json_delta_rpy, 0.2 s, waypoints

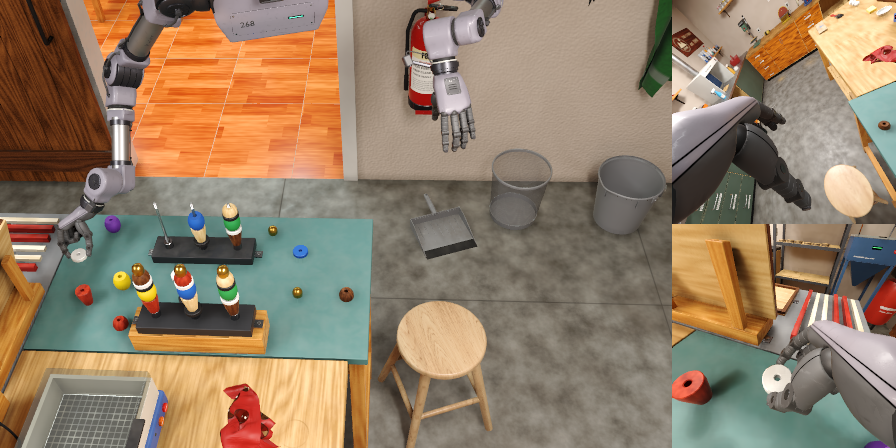R 241 -640 67, 49 -8 -87, -25 -97 -5, 26, tips 14 15 125, 22 68 126, 5 44 67, -11 40 59, -27 37 54. L 418 341 434, 0 0 -100, -100 0 0, 96, tips 15 12 123, 26 -105 124, 5 -106 125, -16 -106 122, -40 -102 103. Base. Camera 1607 -119 1482, -67 11 -73, 20 98 -5

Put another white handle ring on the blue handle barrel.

{"right": {"position": {"x": 29.8, "y": 44.8, "z": 80.0}, "rotation": {"roll": 0.3, "pitch": 0.0, "yaw": 15.0}, "grip": 0.12, "thumb": {"thumb_x": 2.6, "thumb_y": 13.7, "thumb_z": -1.9}, "index": {"index_x": -1.0, "index_y": -12.7, "index_z": -3.3}, "middle": {"middle_x": 0.0, "middle_y": 1.0, "middle_z": -3.8}, "ring": {"ring_x": -0.1, "ring_y": 1.5, "ring_z": -2.5}, "little": {"little_x": 0.0, "little_y": 1.0, "little_z": -2.0}}, "left": {"position": {"x": -0.2, "y": -0.4, "z": -0.4}, "rotation": {"roll": 0.1, "pitch": 0.0, "yaw": 0.0}}, "base": {"forward": 0.0, "left": 0.1, "turn_left": 0.0}}
